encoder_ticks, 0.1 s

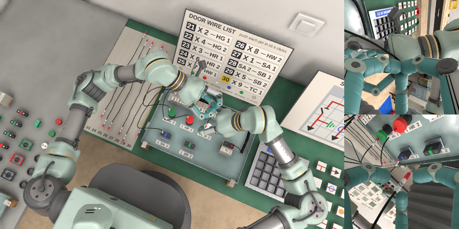R joints 77 45 -69 107 -98 91 4, 454 -104 211, -12 59 -80, -89 -41 -17, 34, tips 0 -25 132, 22 13 133, -21 12 133. L joints 73 16 -51 100 -112 82 -12, 488 -116 335, 0 -85 -53, 43 -48 77, 0, tips 0 5 133, 6 -5 134, -9 -5 131. Torso joints 386. Base. Camera 191 -98 1196, 24 11 -96, 41 -91 0
2925,2566,1264,3260,935,3086,2090,34,0,-25,132,22,13,133,-21,12,133,2884,2234,1469,3182,777,2980,1908,0,0,5,133,6,-5,134,-9,-5,131,386,0,0,2048

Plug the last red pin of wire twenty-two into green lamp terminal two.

2925,2563,1263,3258,933,3085,2090,27,0,-21,131,18,10,131,-17,10,131,2884,2234,1469,3182,777,2980,1908,0,0,1,130,0,0,129,-8,-5,130,386,0,0,2048
